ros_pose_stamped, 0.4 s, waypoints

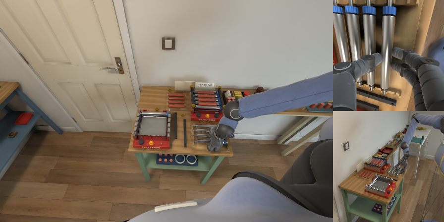R 449 -428 32, 25 -11 -96, -90 36 -27, 18, tips 0 -25 176, 15 15 178, -15 15 178. Base. Head -19 51. Camera 126 -34 869, 60 -20 -78, -33 -94 0
pose: {position: {x: 0.4489, y: -0.4277, z: 0.0321}, orientation: {x: -0.556, y: 0.820, z: -0.114, w: 0.072}}
gripper: {position: 0.0175}
thumb: {thumb_x: 0.0000, thumb_y: -0.0246, thumb_z: 0.1760}
index: {index_x: 0.0152, index_y: 0.0154, index_z: 0.1783}
middle: {middle_x: -0.0152, middle_y: 0.0154, middle_z: 0.1780}
base: {forward: 0.0000, left: 0.0000, turn_left: 0.000}
head: {pan: -0.333, tilt: 0.887}

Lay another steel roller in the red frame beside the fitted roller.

pose: {position: {x: 0.4524, y: -0.4257, z: 0.0530}, orientation: {x: -0.556, y: 0.820, z: -0.114, w: 0.072}}
gripper: {position: 0.0007}
thumb: {thumb_x: 0.0000, thumb_y: -0.0012, thumb_z: 0.1661}
index: {index_x: 0.0152, index_y: -0.0026, index_z: 0.1698}
middle: {middle_x: -0.0152, middle_y: -0.0023, middle_z: 0.1705}
